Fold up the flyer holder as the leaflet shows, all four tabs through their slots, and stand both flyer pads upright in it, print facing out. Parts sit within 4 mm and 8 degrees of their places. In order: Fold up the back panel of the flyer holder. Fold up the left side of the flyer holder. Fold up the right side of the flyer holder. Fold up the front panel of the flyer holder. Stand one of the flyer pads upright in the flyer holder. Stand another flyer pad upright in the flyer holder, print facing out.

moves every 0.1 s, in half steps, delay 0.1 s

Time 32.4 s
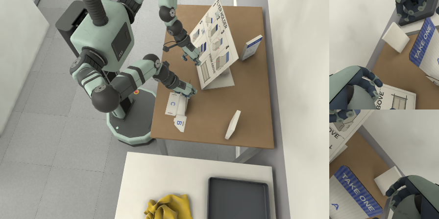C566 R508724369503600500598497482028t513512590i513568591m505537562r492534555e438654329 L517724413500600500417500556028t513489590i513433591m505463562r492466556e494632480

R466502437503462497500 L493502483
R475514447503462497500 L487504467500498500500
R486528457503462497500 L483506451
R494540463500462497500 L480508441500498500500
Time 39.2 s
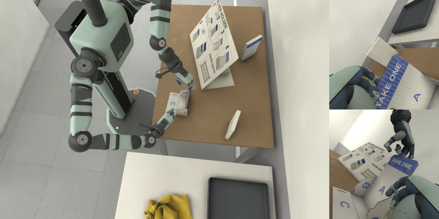C566 R488760361523578559568444548028t513512591i513568591m505537562r492534555e403701311 L509733385501600500415501553028t513489590i513432591m505464562r492466556e490639449

R494524553474518515500
R499524554472518517500
R504524555472520517500
R505522554471520515500
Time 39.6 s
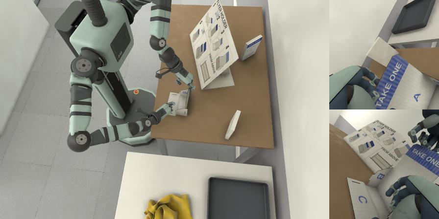C566 R486766372519590539580462547028t513512591i513568591m505537562r492534555e402700311 L509733385501600500415501553028t513489590i513432591m505464562r492466556e490639449

R508522552471522512500
R510524547470522511500 Lm499500502
R510524542472520511500
R510522536477516507500e567524521
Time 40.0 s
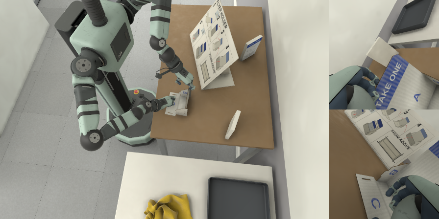C566 R487771382515597517589480540028t513512591i513568591m505537562r492534555e413703312 L509733385501600500415501553028t513489590i513432591m505464562r492466556e490639449

R507520526484512503500
R503520516490508501500
R501518507
R500516503498500501500
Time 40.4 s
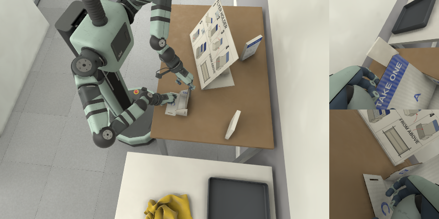C566 R489776386514599506593485535028t513512591i513568591m505537562r492534555e424708316 L509733385501600500415501553028t513489590i513432591m504464562r492466556e490639448

R500512500
R500506500
Lm501499502
Rt500499500
Lm501499501
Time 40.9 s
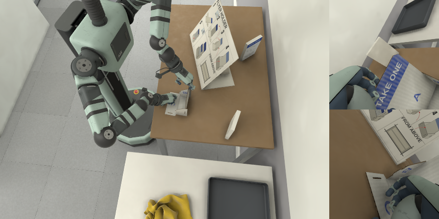C566 R489777386513599505593486535027t513512591i513568591m505537562r492534555e425709316 L509733385501600499415501553028t513489590i513432591m505464563r492466556e490639448

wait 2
R507502499
R514502495
R519502494t499499500
R516502497 Lm499500502
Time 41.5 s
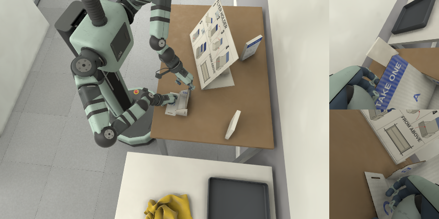C566 R490777386513599505593486535028t514511590i513568591m505537562r492534555e426708317 L509733385501600500415501553029t513489590i513432591m506463562r492466556e490639448

R514502498
R511502498
R509500498500500497500t498501500
R509498498502498496500 Lm500501501
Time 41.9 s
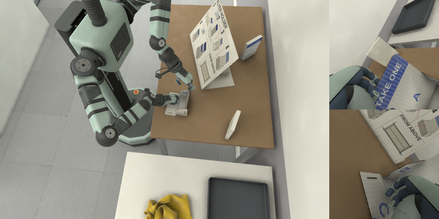C566 R492777385512599505593487535030t514509591i513568591m505537562r492534555e427708317 L509733385501600500415501553029t513489590i513432591m505463563r492466556e490639448

R507496499500496494500t497503499
R504490499501494492500t496503499
R503484500504490486500t496504499
R504478502504486480500
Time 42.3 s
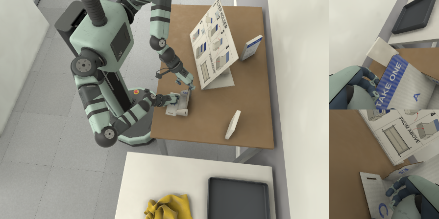C566 R493776385516599506591483537030t514510591i513568591m505537562r492534555e425708316 L509733385501600499415501553028t513489590i513432591m505464562r492466556e490639448

R506474500504482478500t497504499
R506472500506480476500
R508470501507478472500
R510472499507478472500
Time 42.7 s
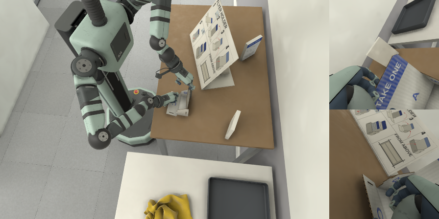C566 R493771386529595512583469547028t513511591i513568591m505537562r492534555e419708314 L509733385501600500415501553028t513489590i513432591m505464562r492466556e490639448

R513474497509476474500 Lm500499501
R516476497509476474500
R517478495509476474500t497502499e486506499
R517482495509476474500
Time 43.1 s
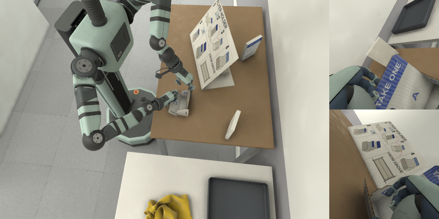C566 R495765386543587524566452557027t513512590i513568591m505537562r492534555e414707313 L509733385501600500415501553029t513489590i513432591m505463562r492466556e490639449

R519488494509476476500
R519492494508478479500t498500500 Li500501500
R517492495507482483500t499499500
R516494497504488489500 Lm500501502
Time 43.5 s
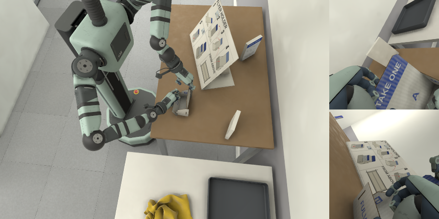C566 R499762385551577537547439563026t511514590i513568591m505537562r492534555e414709314 L509733385501600499415501553029t513489590i513432591m505463562r492466556e490639449

R516494497503490492500t500498501
R516496497503492492500
R516498497502494496500t500498501
R514500498
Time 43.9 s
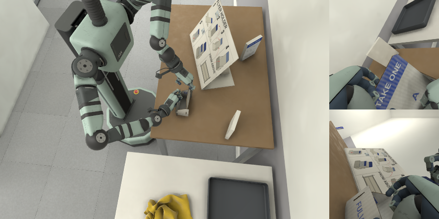C566 R502761384553572544537434565027t512512590i513568591m505537562r492534555e417709315 L509733385501600499415501553028t513489590i513433591m505464563r492466556e490639449

R511498498t500499500
R510500499
R510500499
R508500501
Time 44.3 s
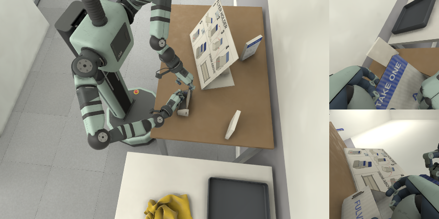C566 R504761383553572545536433565028t514511591i513568591m505537562r492534555e418710315 L509733385501600499415501553028t513489590i513433591m505464563r492466556e490639448

Rt497500500 Lm500499500
R506502500t496500500
R506502500
Rt495501500
hold
R498500501t494501500 Lm500501501
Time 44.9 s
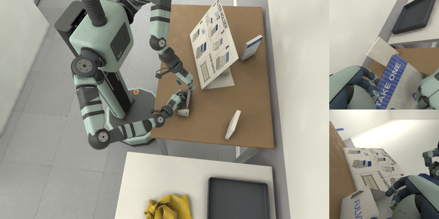C566 R505761383553572545536433565029t515511591i513568591m505537562r492534555e419709315 L509733385501600500415501553029t513489590i513433592m505463562r492466556e490639449

R493496501
R485488492500506503500 L495504504
R479478476498512507500 L494496505
R479468458496518511500t500500499 L496482511
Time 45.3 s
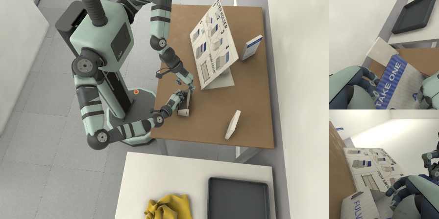C566 R504760383553573544538434564028t510512591i513568591m505537562r492534555e417708314 L509733385501600500415501553028t513489590i513433592m505464562r492466556e490639449

R484458442496524514500t503500500 L502466520i500501499
R489452430495528515500 L507454539
R492450427493530517500 L515452556499500498500i500499500
R492448427493532514500 L527456573498504494500
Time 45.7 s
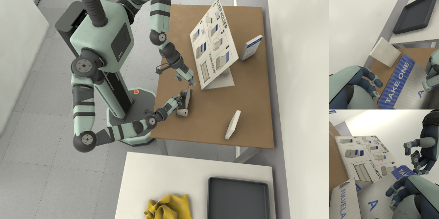C566 R500752369552579532555440558028t512512591i513568591m505537562r492534555e405700311 L510727388500600500416500554028t513489590i513434591m505464563r492466556e489635455

R492446427493532514500 L539462583496506490500m500500499
R492438430494530511500 L547468589495508486500
R489430433495530510500 L551470591494510484500e518504615
R486426438494530508500 L552472593494510484500e518516623
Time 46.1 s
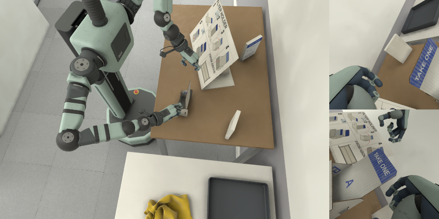C566 R499740353550585517572448546028t513512591i513568591m505537562r492534555e394692310 L518718405507600497418508557028t513489590i513432591m505464562r492466556e490630475

R484420439492528507500 L553472594495510483500e510524630
R484418439492528507500 L553470594494510481500
R484420439494528505500 L552472593497510481500
R484418439493530504500 L552472593497510481500
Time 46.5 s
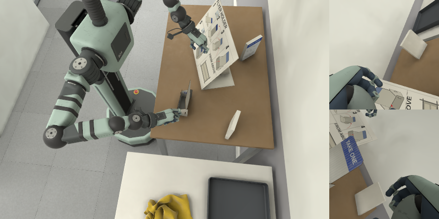C566 R495724339547588502583454531028t513512591i513568591m505537562r492534555e384687312 L529712424519598491425521562028t513489590i513432591m505464562r492466556e492635503

R484420439493530504500 L552472593497512481500e482586631
R485426444494526502500 L552474593495512483500e481614623
R486432451493524501500 L554476591495510483500e482636607
R490450464494518500500 L550476587497508481500e481632578
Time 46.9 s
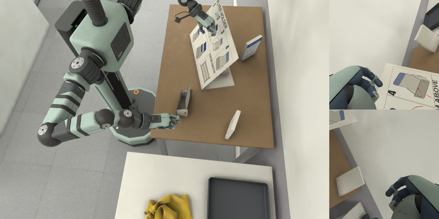C566 R492707325545589488589457514028t513512591i513568591m505537562r492534555e382685313 L541706443532594486434533568028t513489590i513432591m505464562r492466556e488653531

R493468477497512500500 L543478579500508484500e477610555
R495486488 L532482557499506487500
L519488537499504493500
L508492515
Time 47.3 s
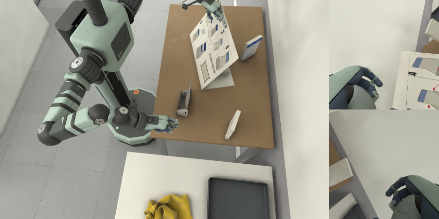C566 R491700319543588482590457507028t513512591i513568591m505537562r492534555e383683313 L551701459541589482442541570028t513489590i513432591m505464562r492466556e483677544

L501496504500500497500
hold
R498498501
R498498501
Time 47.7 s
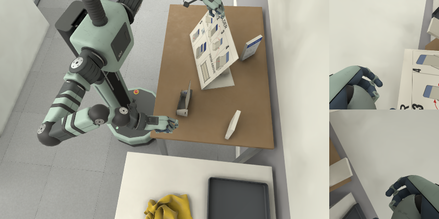C566 R491700319543588482590457507028t513512591i513568591m505537562r492534555e383683312 L553700461543588481444543571028t513489590i513432591m505464562r492466556e482679545

L497500500
B504498498
B515491492
B527483485
L504502489501500502500 B535478482
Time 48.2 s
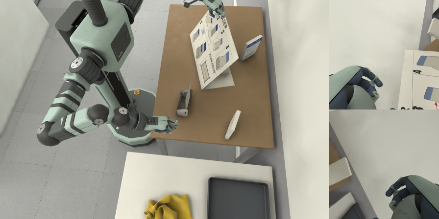C566 R490699317543588481590457506028t513512591i513568591m505537562r492534555e384683310 L553700458544588480445543571028t513489590i513432591m505464562r492466556e485679542

L505502485 B534478482
B525484487
B510493494
hold
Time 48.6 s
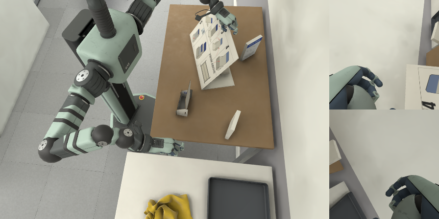C566 R496702296542589480591458501028t513512591i513568591m505537562r492534555e386683298 L565701434541589480448541574028t513489590i513432591m505464562r492466556e499679524

hold
hold
hold
hold
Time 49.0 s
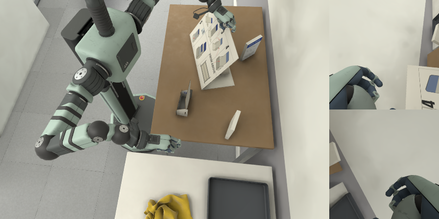C566 R492698300543588479590457502028t513512591i513568591m505537562r492534555e385683298 L562699438542588478448544574028t513489590i513432591m505464562r492466556e498679524

hold
hold
hold
hold
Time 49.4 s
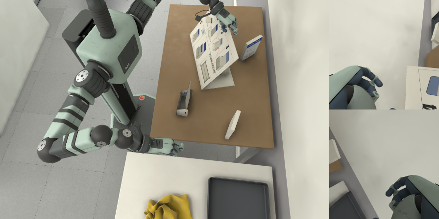C566 R494700297542588480590457501028t513512591i513568591m505537562r492534555e386683298 L564700435542588479448542574028t513489590i513432591m505464562r492466556e499679524

hold
Lt500504504i500494503m500498505r500500501
Lt501515510i500479505m499489522r500500513
Lt501527508i503469502m498457535r498476537
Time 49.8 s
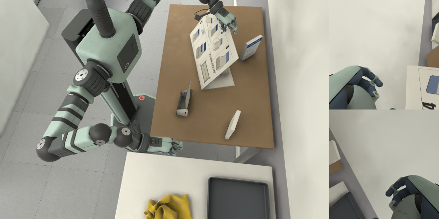C566 R494700298542588479590457501028t513512591i513568591m505537562r492534555e386683298 L564700436542588479448543574030t513489591i513431592m505464563r492466556e499679524

Lt500535498i505465496m498438527r497443538
Lt499529489i505477493m499440508r496429520
Li503488495r500446500
Lt499507493m500481493
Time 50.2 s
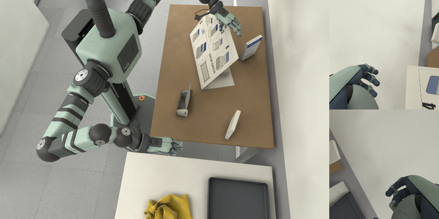C566 R494700298542588479590457501028t513512591i513568591m505537562r492534555e386683298 L564700436542588479448543574081t514524596i517393592m503408598r488419598e499679524

Lm500492496r501488493
hold
L504498505500496503500r500495497
L509498508497490505500
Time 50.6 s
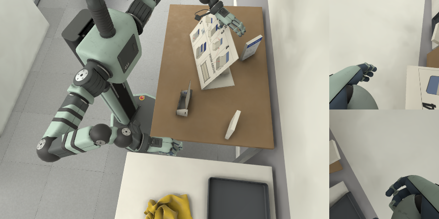C566 R494700298542588479590457501028t513512591i513568591m505537562r492534555e386683298 L564700436542588479448543574081t513531589i518390590m503390591r489391589e499679524

L519498513495482510500
L529498517493474514500
L534498518493470517500
L536498519495468518500
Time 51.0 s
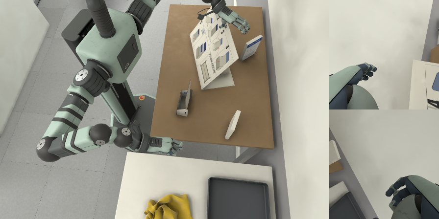C566 R494700298542588479590457501028t513512591i513568591m505537562r492534555e386683298 L568700438538591481436541565081t513531589i518390590m503390591r489389588e500676522

L537498521496468517500
L537496521495468515500
L535496522495466515500
L534498521498466515500
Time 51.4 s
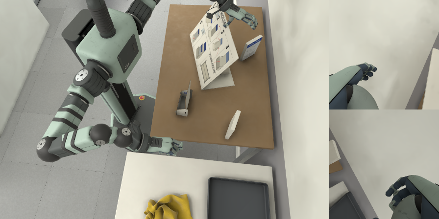C566 R494700298542588479590457501028t513512591i513568591m505537562r492534555e386683298 L576700442530594485418533546081t513531589i518390590m503390591r489389588e503667518

L536498519499466514500
L536498519499466514500
L536496519499466514500
L536496519499466514500
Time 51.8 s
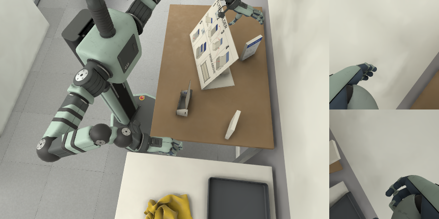C566 R494700298542588479590457501028t513512591i513568591m505537562r492534555e386683298 L584700447521597490405523523081t513531589i518390590m503390591r489389588e507659510

L537498521501466513500
L535504522501466513500
L536516519502466511500
L536534519503466513500
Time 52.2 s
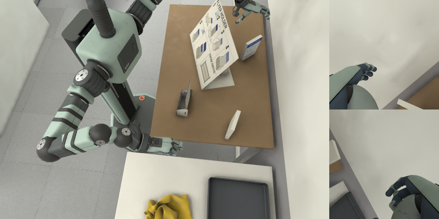C566 R494700298542588479590457501028t513512591i513568591m505537562r492534555e385683298 L593700451513599494401513498081t513531589i518390590m503390591r489389588e512652498

L537556521505464512500
L537574521504466510500
L534584521505468509500
L530584519505470509500
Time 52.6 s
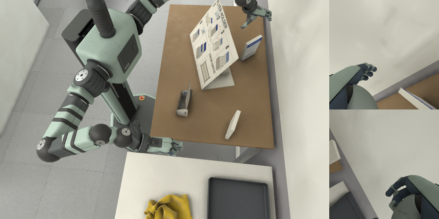C566 R494700298542588479590457501028t513512591i513568591m505537562r492534555e385683298 L601712456504600499404504472081t513531589i518390590m503390591r489389588e519654485

L520578514502478506500
L512566508503486503500
L504546505
L498528501
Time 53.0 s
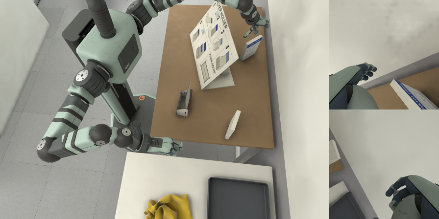C566 R494700298542588479590457501028t513512591i513568591m505537562r492534555e385683298 L606729459498600502410499456081t513531589i518390590m503390591r489389588e526662474

L497512503
hold
L497500503
hold
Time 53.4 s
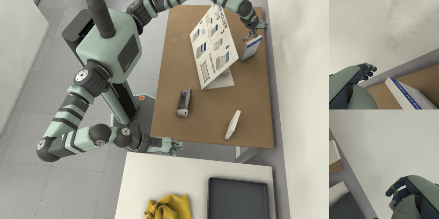C566 R494700298542588479590457501028t513512591i513568591m505537562r492534555e385683298 L606733459499600502410500456081t513531589i518390590m503390591r489389588e527664474

L498500501
L500502500
L502510499
L503518497
L502526496500502500500
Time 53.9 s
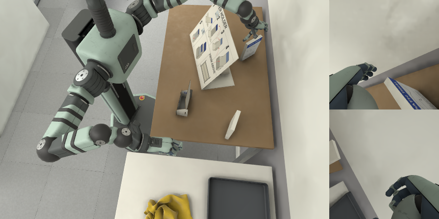C566 R494700298542588479590457501028t513512591i513568591m505537562r492534555e385683298 L606734458498600502410500456081t513531589i518390590m503390591r489389588e527665473

L502530496e509528495
L502532499e507528496
L501528502
L498522501
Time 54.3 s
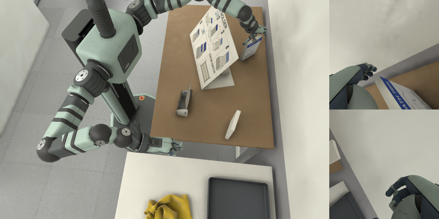C566 R494700298542588479590457501028t513512591i513568591m505537562r492534555e385683298 L607741457498600503410500457081t513531589i518390590m503390591r489389588e528669472

L497516500
L496510501
hold
hold
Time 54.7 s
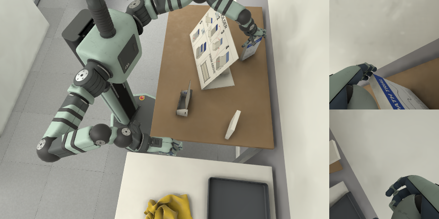C566 R494700298542588479590457501028t513512591i513568591m505537562r492534555e385683298 L607745457498600502410500457081t513531589i518390590m503390591r489389588e529671472

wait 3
L500498503
hold
L497498503
hold
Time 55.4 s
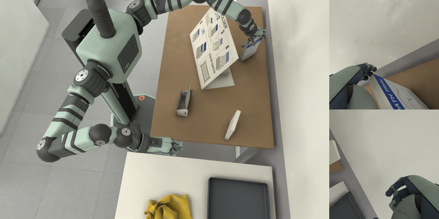C566 R494700298542588479590457501028t513512591i513568591m505537562r492534555e385683298 L608745458498600502410500457081t513531589i518390590m503390591r489389588e529671472

hold
Lt500498502i500503502m500502502r500503502
L497498500t500495505i500507505m500505505r500507505
L497498500499500498500t500491507i500510507m500508507r500510507
Lt500489508i500511508m500511508r500511508
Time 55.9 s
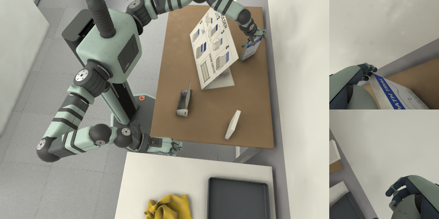C566 R494700298542588479590457501028t513512591i513568591m505537562r492534555e385683298 L607745458498600502410500457081t513530591i518393592m503391592r489391590e529671472

L498500501i500511508m500512508r500511508
Lt500496503i500511507m500499499r500511507
Lt500507496i500511506r501512505
Lt500501498i500502500m500505501r501501501
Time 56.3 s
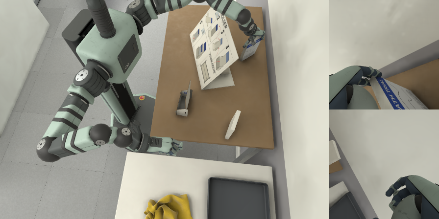C566 R494700298542588479590457501028t513512591i513568591m505537562r492534555e385683298 L608744457499600502410500457081t513521598i518405601m503397599r489404599e529671472

Lt500493503i499505501m500511505r501500500
Lt500482507i499509501m500513505r500500501
Lr500502501
Lt500485504i499509502m500514505r501506501
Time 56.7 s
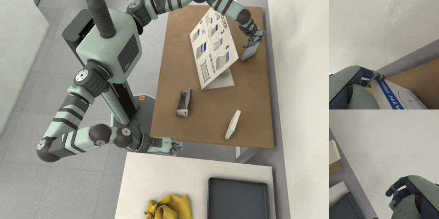C566 R494700298542588479590457501028t513512591i513568591m505537562r492534555e385683298 L608745457499600502410500457081t513518600i518414605m503400599r489408601e529671472

Lt500487503i499507502m501518506r501511501
Lt499487503m501519506
Li500506501m501520505r501505500
Lt497487503m501521505r501500500
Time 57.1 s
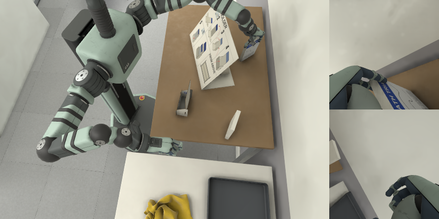C566 R494700298542588479590457501028t513512591i513568591m505537562r492534555e385683298 L608744457500600502410501457081t514512601i518421607m503400601r489417603e529671472

Lm501522505r500499500
hold
Lt498487503i499500501
L497502503
Lt497488502m501521504
L498498504
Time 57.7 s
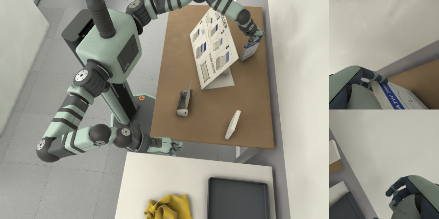C566 R494700298542588479590457501028t513512591i513568591m505537562r492534555e385683298 L607744457500600502410501457081t513512602i518423607m502399601r489418603e529671472

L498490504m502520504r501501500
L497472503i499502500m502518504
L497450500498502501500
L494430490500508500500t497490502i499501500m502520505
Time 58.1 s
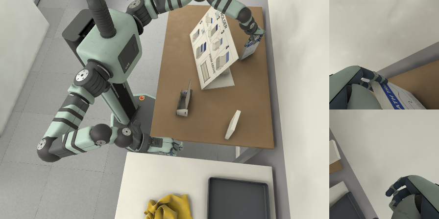C566 R494700298542588479590457501028t513512591i513568591m505537562r492534555e385683298 L608741457499600502410500457081t513511602i518424608m503399601r489418603e528670473

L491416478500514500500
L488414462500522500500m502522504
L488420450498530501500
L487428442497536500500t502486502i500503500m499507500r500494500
